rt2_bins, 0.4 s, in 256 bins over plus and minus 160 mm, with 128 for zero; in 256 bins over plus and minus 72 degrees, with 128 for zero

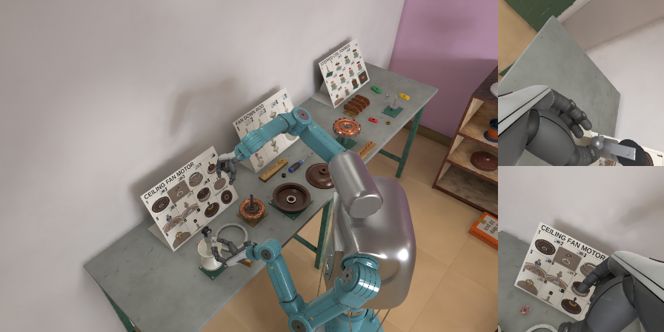R 565 -136 378, 12 32 -94, 79 -60 -10, 31, tips 15 15 124, 15 79 125, 7 44 74. L 570 71 221, 82 -58 0, -39 -56 73, 22, tips 15 -28 125, 24 -66 126, 6 -65 125. Base. Camera 292 901 1488, 12 -70 -70, -99 -13 -4

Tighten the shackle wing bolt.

0 128 128 128 128 128 128 172 128 128 128 128 128 128 128 128 128 142 119 128 128 128 128 199 128 127 128 128 130 128 128 129 128 128 128 128
